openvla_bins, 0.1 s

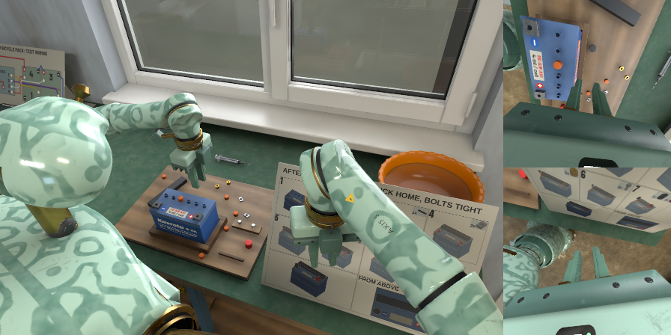R 127 162 629, 8 75 65, 100 -9 -2, 21. L -140 33 936, 7 76 65, 46 -61 65, 20. Base. Camera 772, -8 -75 -66

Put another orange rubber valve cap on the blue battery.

128 128 128 128 128 128 49 140 132 144 129 130 130 46 128 128 128
